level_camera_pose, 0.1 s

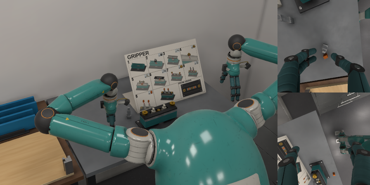R 415 872 1276, 0 100 -1, 20 -1 -98, 126, tips 0 -75 146, 12 74 147, -12 74 147. L -121 971 1144, -1 100 7, 14 7 -99, 38, tips 0 28 145, 12 -27 147, -12 -27 146. Base. Camera 1060, 0 57 82, 100 0 0
R604718569500600499520499402126t500500500i500500500m500500500 L470743536499600507514507401038t500500500i500500500m500500500 B500500500

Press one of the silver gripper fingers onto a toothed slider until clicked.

L470748536499600507514507401037
